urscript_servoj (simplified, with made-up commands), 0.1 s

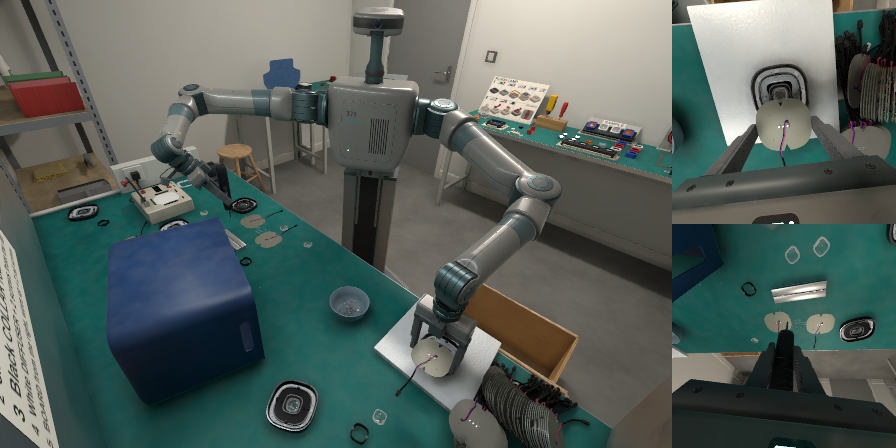R joints 103 88 -114 111 -61 92 69, 342 -462 213, -37 42 -83, -75 -66 0, 33. L joints 79 38 -95 77 84 -76 12, 695 296 74, 0 0 -100, 47 88 0, 99. Torso joints 726. Base. Camera 1245 160 825, -80 -19 -57, -24 97 2
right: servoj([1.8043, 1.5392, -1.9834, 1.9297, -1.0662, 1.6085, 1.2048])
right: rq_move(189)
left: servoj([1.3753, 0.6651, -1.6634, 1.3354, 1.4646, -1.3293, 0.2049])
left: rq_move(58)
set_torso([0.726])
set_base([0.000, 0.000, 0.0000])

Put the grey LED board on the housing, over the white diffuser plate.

right: servoj([1.8050, 1.5392, -1.9828, 1.9291, -1.0649, 1.6102, 1.2047])
right: rq_move(207)
left: rq_move(66)
set_base([0.000, 0.000, 0.0004])
